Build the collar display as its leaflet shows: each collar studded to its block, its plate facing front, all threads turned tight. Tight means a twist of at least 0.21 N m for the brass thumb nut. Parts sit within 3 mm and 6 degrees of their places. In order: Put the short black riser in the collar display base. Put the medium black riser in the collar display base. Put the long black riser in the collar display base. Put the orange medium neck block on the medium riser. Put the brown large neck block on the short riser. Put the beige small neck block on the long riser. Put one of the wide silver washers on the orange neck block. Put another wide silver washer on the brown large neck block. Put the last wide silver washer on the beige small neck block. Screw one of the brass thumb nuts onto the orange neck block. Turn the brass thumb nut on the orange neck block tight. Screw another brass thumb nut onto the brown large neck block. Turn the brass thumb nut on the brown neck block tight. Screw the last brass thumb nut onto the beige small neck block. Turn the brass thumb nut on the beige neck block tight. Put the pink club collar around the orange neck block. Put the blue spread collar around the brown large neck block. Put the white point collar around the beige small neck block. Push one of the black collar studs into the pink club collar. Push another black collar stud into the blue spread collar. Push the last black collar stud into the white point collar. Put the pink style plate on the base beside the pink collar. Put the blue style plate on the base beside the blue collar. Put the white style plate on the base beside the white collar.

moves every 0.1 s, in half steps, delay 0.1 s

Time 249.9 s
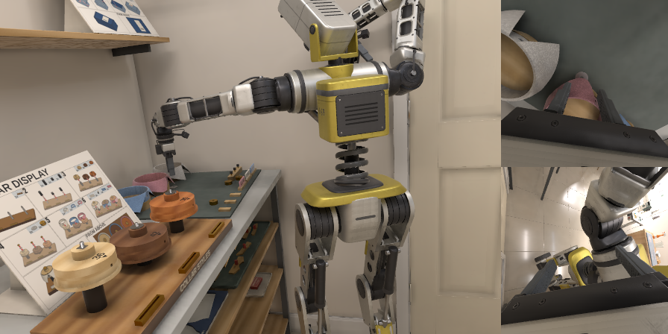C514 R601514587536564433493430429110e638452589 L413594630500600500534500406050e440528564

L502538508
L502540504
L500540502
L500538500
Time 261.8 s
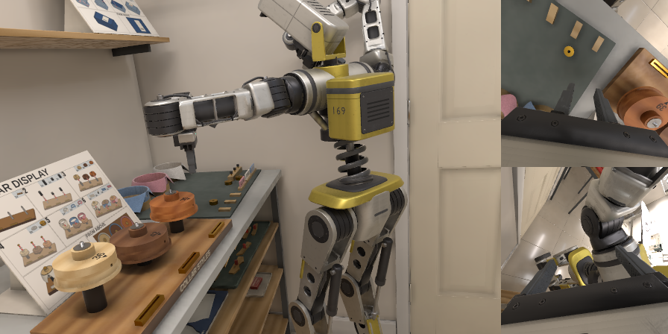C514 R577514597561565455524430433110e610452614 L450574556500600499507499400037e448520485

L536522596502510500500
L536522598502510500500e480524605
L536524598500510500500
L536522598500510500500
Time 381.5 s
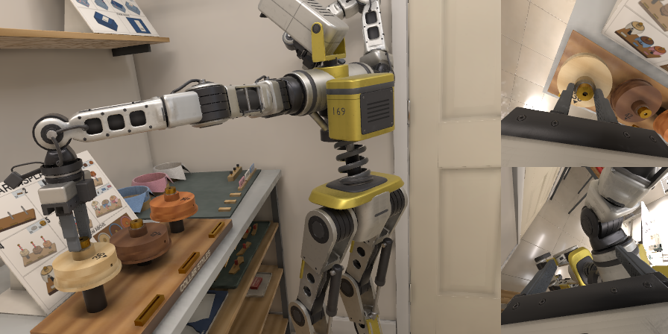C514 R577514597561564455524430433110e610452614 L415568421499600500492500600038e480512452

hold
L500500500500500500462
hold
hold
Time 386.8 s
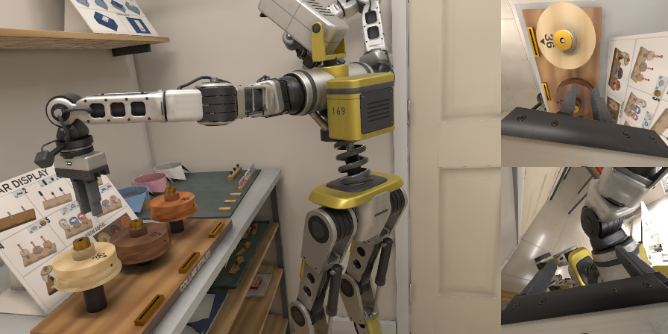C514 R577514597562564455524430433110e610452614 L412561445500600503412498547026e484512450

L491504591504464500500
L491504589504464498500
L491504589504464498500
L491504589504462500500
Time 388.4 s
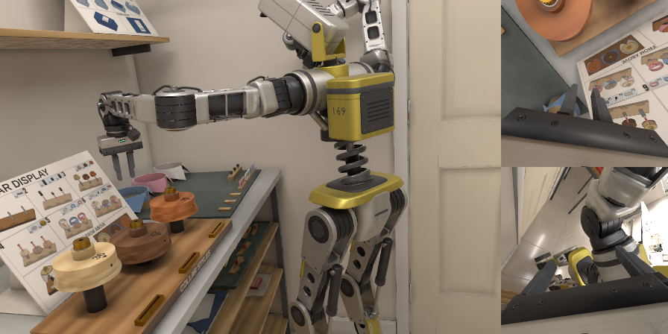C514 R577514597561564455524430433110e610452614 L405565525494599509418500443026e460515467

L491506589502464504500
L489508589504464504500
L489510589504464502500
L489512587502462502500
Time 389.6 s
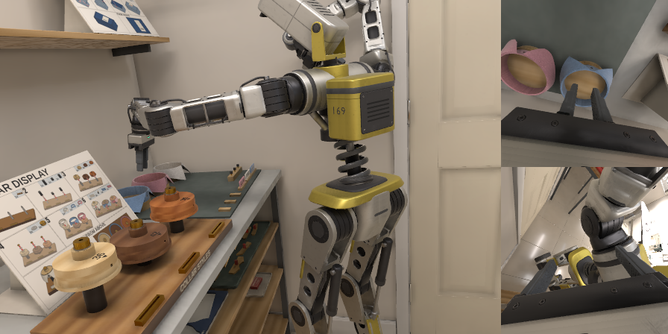C514 R577514597561564455524430433110e610452614 L399574583482598501488499401026e441525515

L491520587500466504500
L491520585500466504500
L491524579502468504500
L495532550502480502500
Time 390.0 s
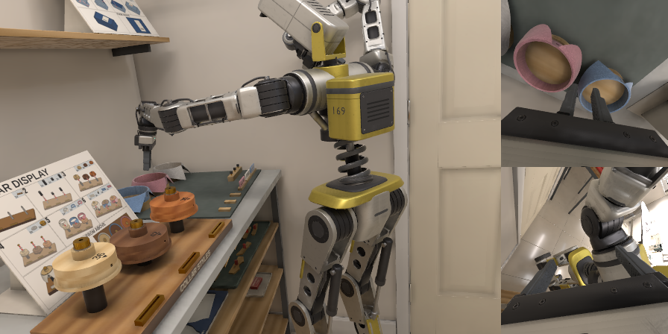C514 R577514597562564455524430433110e610452614 L398579602481598497514499401026e444527539

L497538518500492502500
L496526502
L498508500
hold
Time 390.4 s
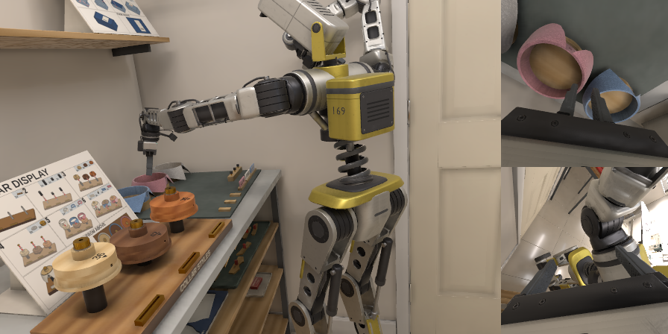C514 R577514597562564455524430433110e610452614 L397585607480598495521500402026e449529550

hold
L511498485502498498500
L526494468502496498500e473498441
L543488447502492496500
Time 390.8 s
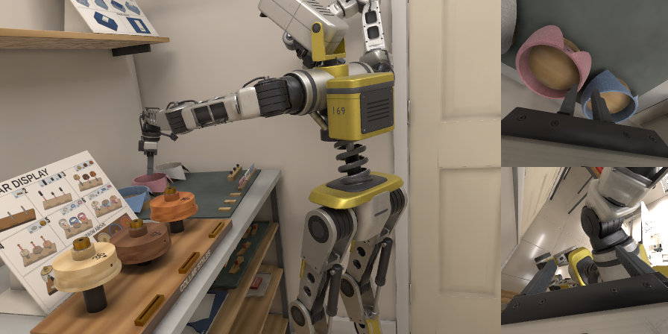C514 R577514597561564454524430433110e610452614 L399585605480598496522500402026e448529547

L558484435502490494500
L566482426502488492500
L566482424502488492500
L566482424502488492500
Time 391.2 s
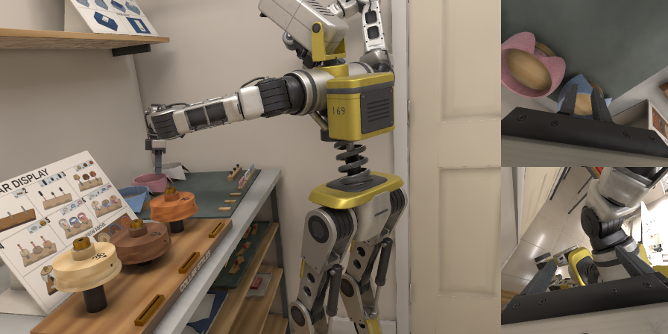C514 R577514597561564454524430433110e610452614 L411581590484599496529501404026e442529526

L562484430501488490500
L547486445502490492500
L532492462500494494500
L517496483500496496500
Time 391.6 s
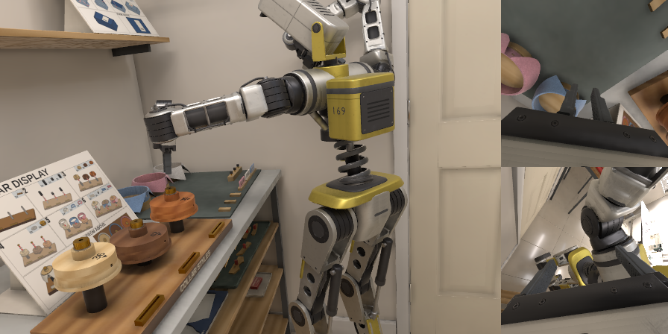C514 R577514597561564454524430433110e610452614 L423578576489599496536501407026e442528509

hold
L500500500
hold
B500500499
B500500489
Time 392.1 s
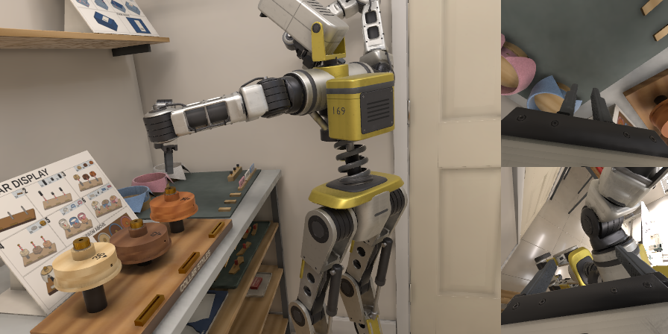C514 R577514597561564455524430433110e610452614 L424578575491599496538500407026e442527506

B500500473
L502500502 B500500456
B500500445
R502500500 L502500502 B500500441
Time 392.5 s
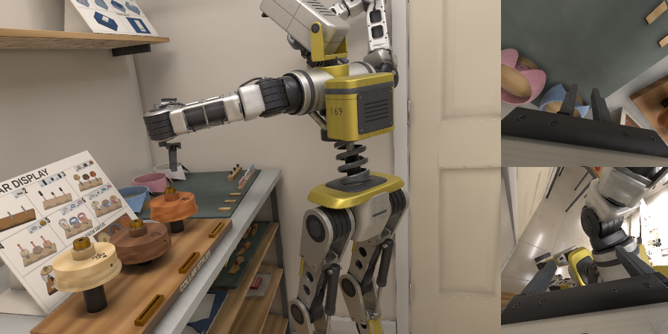C514 R582514596558564450519430431110e616452611 L427578586490599497531500405026e440527516

L500500502 B500500444
B500500455
B500500471
L498500496 B500500488
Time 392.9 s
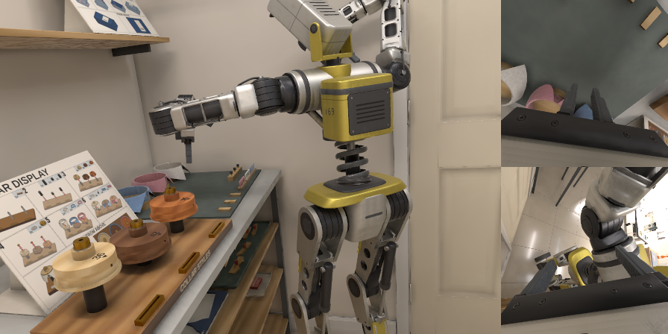C514 R591514593549564441507430429110e627452602 L437578609490599498514500401026e438527538

R498500500
hold
L500500500
hold
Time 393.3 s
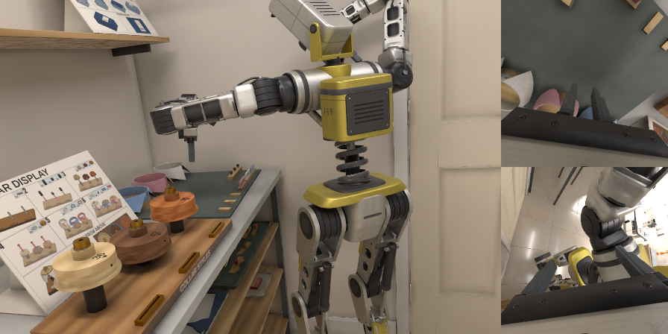C514 R592514592548564440506430429110e628452601 L438578611490599499512500401026e438527540

hold
L478502497500498498500
L452502495500494496500
L423504492502490494500
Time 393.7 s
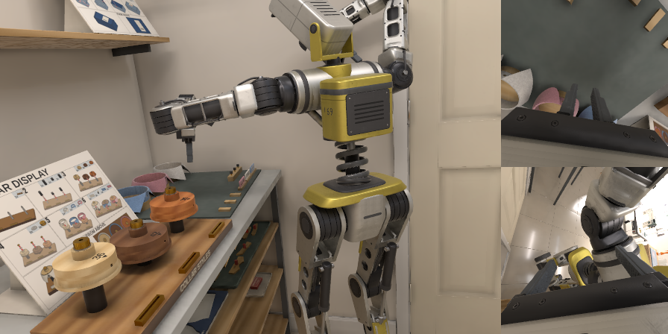C514 R592514592548564440506430429110e628452601 L435578611491600498514500401026e438527540

L403506490502488494500
L393504488502486494500
L393504488502486494500
L395506490504488494500
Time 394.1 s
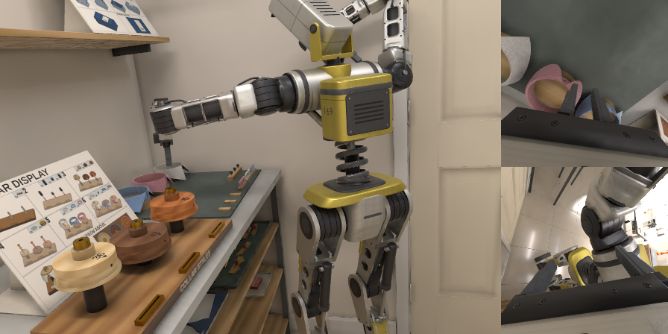C514 R592514592548564440506430429110e628452601 L414579609497600499523500403026e438527540

L403512492504488494500
L440524496
L476534499
L494526500
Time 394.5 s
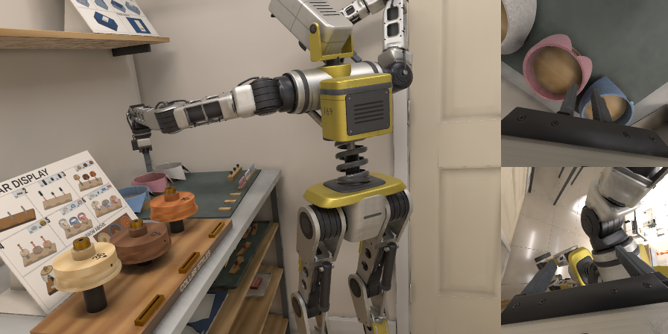C514 R592514592548564440506430429110e628452601 L397583607501600500530500404026e439528549

hold
hold
L498500500500498500500
hold
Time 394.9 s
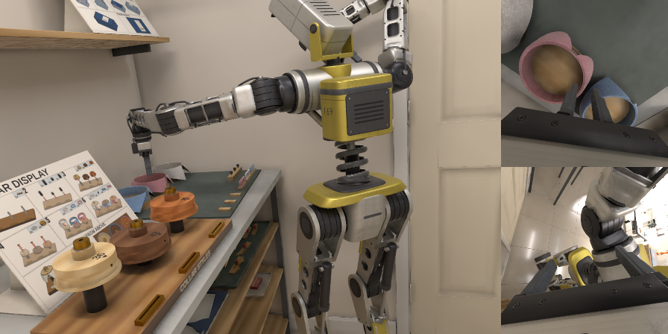C514 R592514592548564440506430429110e628452601 L397585607500600500530500404026e440529549

L500500500
L502502500
L500520500
L498538500
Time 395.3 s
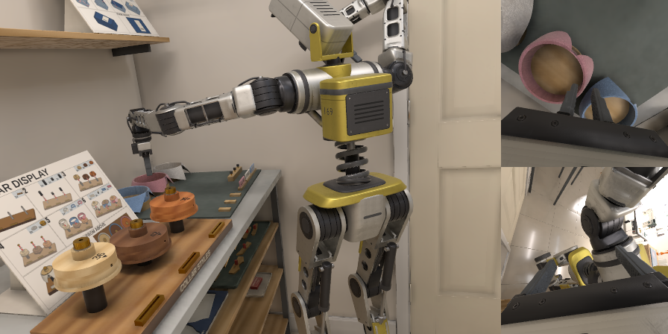C514 R592514592548564440506430429110e628452601 L397586607500600500530500405026e440529549

L500542500
L500536502
L500522502
hold
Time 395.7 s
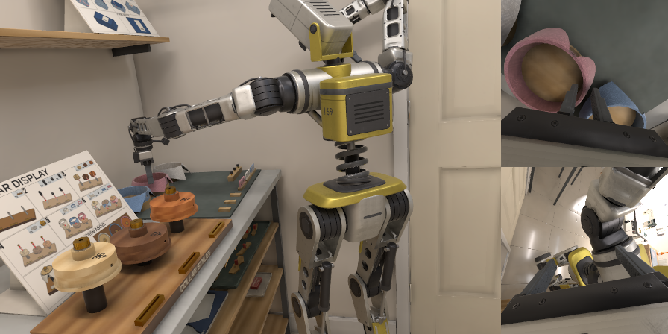C514 R592514592548564440506430429110e628452601 L397594607501600500530500405026e441533551

hold
L500498498500500500474
hold
L500500500
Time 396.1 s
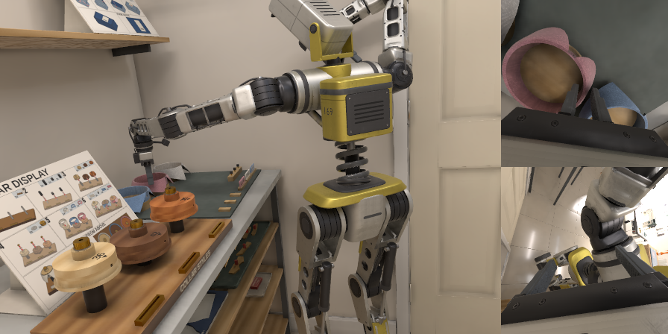C514 R592514592548564440506430429110e628452601 L397595607500600500530500405009e441533551

hold
L500496500
L500478500e496484496
L502456496
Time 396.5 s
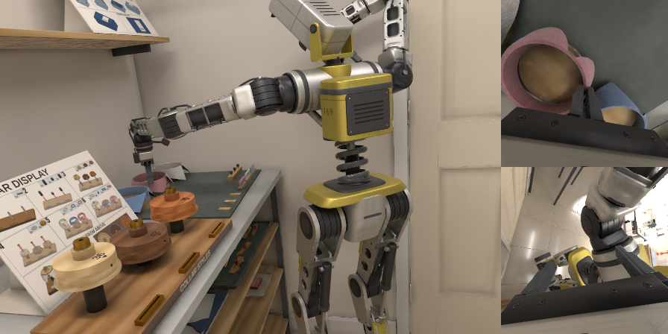C514 R592514592548564440506430429110e628452601 L397594607501600500530500405007e441533551

L513436479500502500500
L526426458500506500500
L537428440500508500500
L546436429500510498500
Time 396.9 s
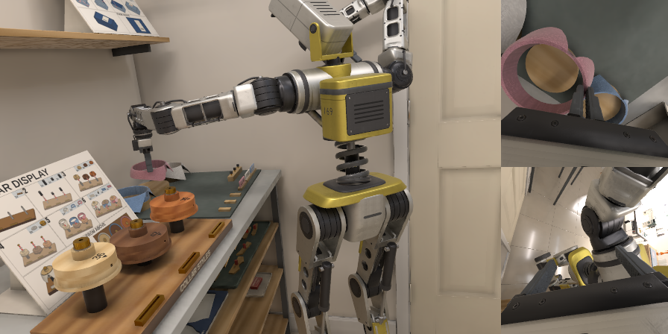C514 R592514592548564440506430429110e628452601 L401580601500600500527500404007e438527542

L550440425500510498500
L548440425500510498500
L548440423498510498500
L548440423498510498500
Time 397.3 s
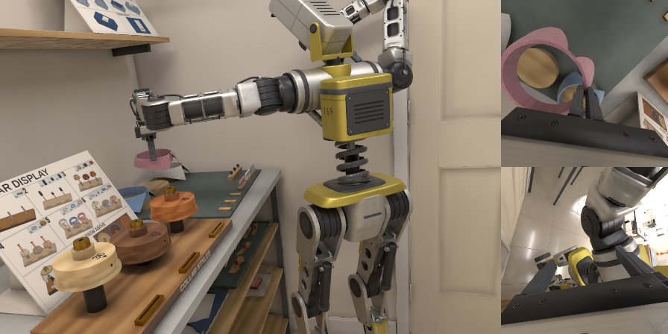C514 R592514592548564440506430429110e628452601 L411566585500600500520500402007e438521521

L548440425500510498500
L546444429500510498500
L537456444500508498500
L524470463500506498500e514496467
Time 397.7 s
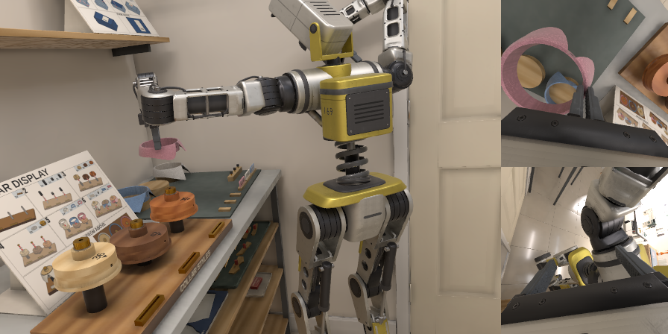C514 R592514592548564440506430429110e628452601 L421554569500600500513500401007e442515504

L511484481
hold
hold
hold
L500500500 B500500501
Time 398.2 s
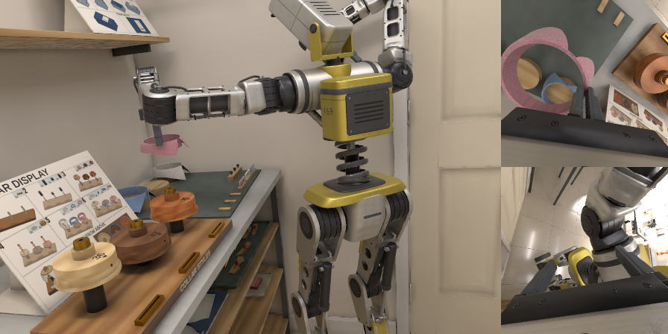C514 R592514592548564440506430429110e628452601 L423551565501600500511500401007e444514499

B500500509
B500500525
L500500498 B500500541
B500500554
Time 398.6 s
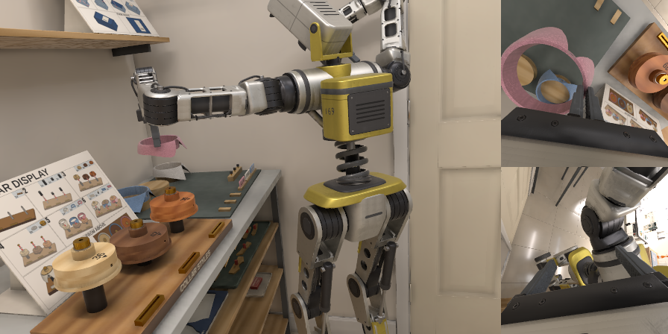C514 R589514594550564443509430429110e626452603 L422551558500600500516500401007e446514495

R498500500 L500500498 B500500562
L500500498 B500500565
B500500562
B500500554
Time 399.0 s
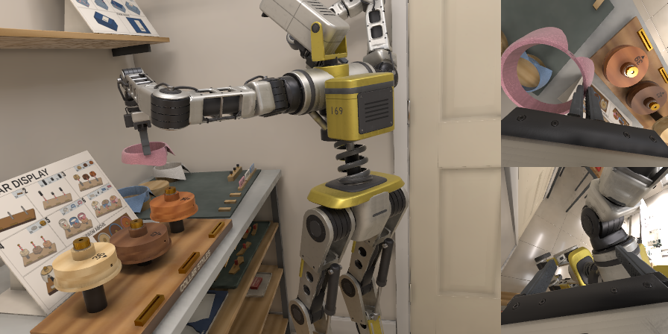C514 R578514597560564453522430432110e614452612 L421551530500600500534500406007e456514473

B500500542
B500500527
R502500500 L500500502
L500500504
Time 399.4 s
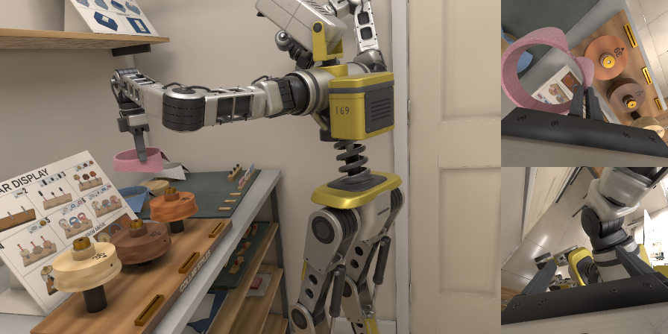C514 R572514597565564460530430435110e603452618 L423551513501600500545500411007e466514459

hold
hold
hold
L515502485500504500500
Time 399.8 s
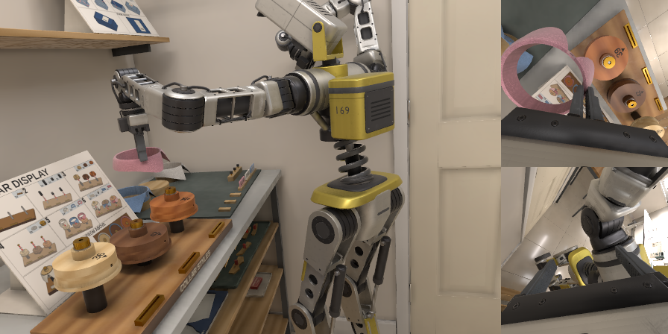C514 R572514597565564460530430435110e604452618 L423551514501600500544500410007e466514459

L532504466500508500500
L549506447500514500500
L562508432500516500500
L568512426500518500500e595490446
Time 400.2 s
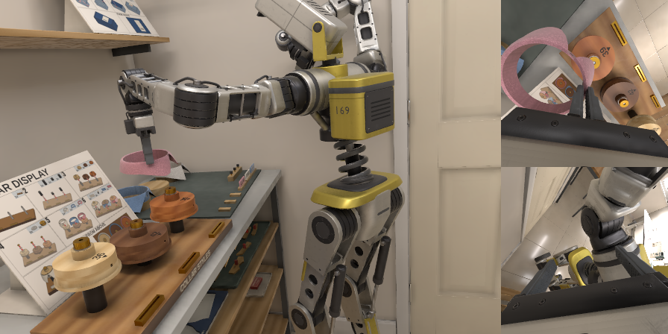C514 R572514597565564460530430435110e604452618 L431552505500600500537500407007e474512453

L566518430500518498500e596496454
L549534449500512498500e574502470
L530550470500508498500
L513552487
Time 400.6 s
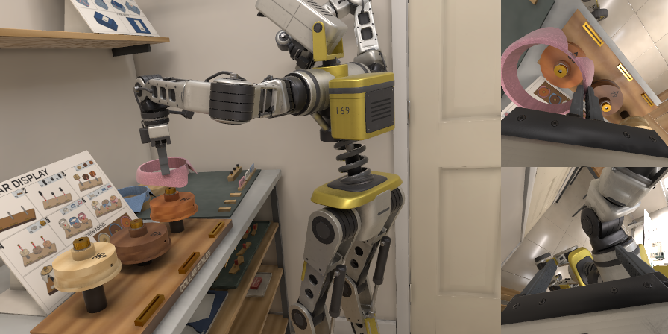C514 R572514597565564460530430435110e604452618 L443558492500600500527500404007e493511443

L504542496
L500524498
hold
hold
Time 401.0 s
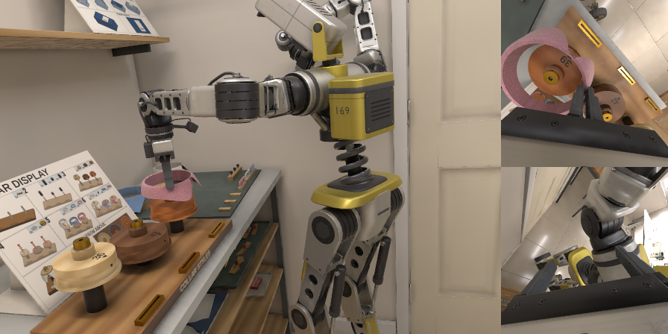C514 R572514597565564460530430435110e604452618 L444566491501600500526500403007e496511442

hold
L498512502496502498500
L498526504492502498500
L500530504492502498500
L500528502
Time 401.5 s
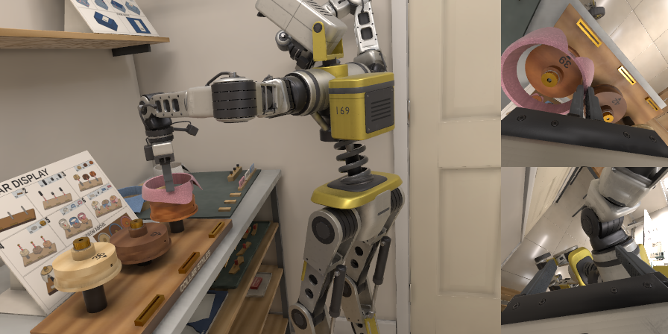C514 R572514597565564460530430435110e604452618 L444569491502600497525496403007e494510442

L500524500498500500500
L500520500
L500512500
hold
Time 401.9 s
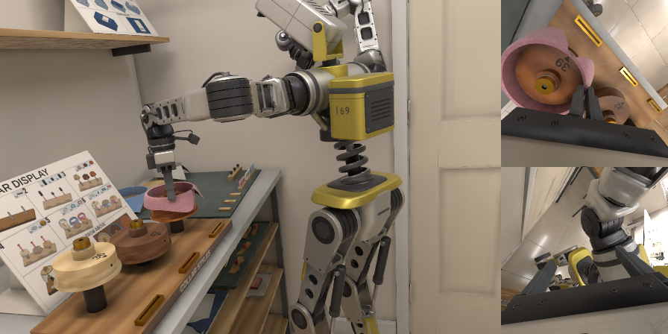C514 R572514597565564460530430435110e604452618 L444574491502600494524494403007e492510443

L500500500
hold
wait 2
L500508500
L500518500e500508498
